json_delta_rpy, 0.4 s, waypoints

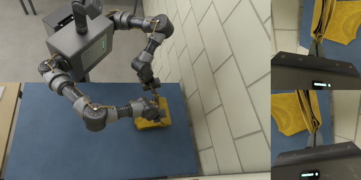R 667 -23 1032, 27 44 -86, 65 58 50, 4. L 555 102 1031, 47 22 -86, -65 -57 -50, 4. Base. Camera 628 -499 2075, -16 45 -88, 80 58 15

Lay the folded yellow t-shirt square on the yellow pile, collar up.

{"right": {"position": {"x": -59.7, "y": -52.6, "z": -98.2}, "rotation": {"roll": 2.2, "pitch": -2.6, "yaw": -0.3}}, "left": {"position": {"x": -58.9, "y": -52.5, "z": -98.0}, "rotation": {"roll": 2.2, "pitch": -2.1, "yaw": 0.5}, "grip": 0.00}}
